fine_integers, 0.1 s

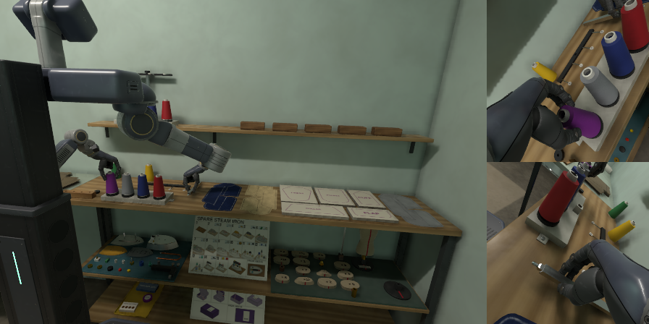R 512 -217 36, -4 5 -100, -3 100 6, 8, tips 15 31 125, 24 54 126, 6 54 126, -10 40 61, -20 37 57. L 411 145 113, 2 -1 -100, -88 48 -2, 34, tips 16 -19 124, 24 -68 125, 7 -69 125, -11 -43 56, -22 -42 51. Base. Camera -632 -634 522, 96 12 -27, 14 -99 3
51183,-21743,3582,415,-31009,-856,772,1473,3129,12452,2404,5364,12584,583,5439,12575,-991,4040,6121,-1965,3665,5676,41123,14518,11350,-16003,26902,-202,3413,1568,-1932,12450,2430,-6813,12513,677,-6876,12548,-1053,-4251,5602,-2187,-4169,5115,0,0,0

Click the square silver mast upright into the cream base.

51028,-20461,5932,-902,-30105,-2145,0,1919,6870,10672,1908,3485,11666,480,3628,11529,-1016,4068,6109,-1894,3638,5745,41120,14532,12114,-16016,26909,-190,3810,1573,-1747,12446,2429,-7168,12510,677,-7231,12546,-1061,-4250,5585,-2130,-4123,5155,-1,-3,1
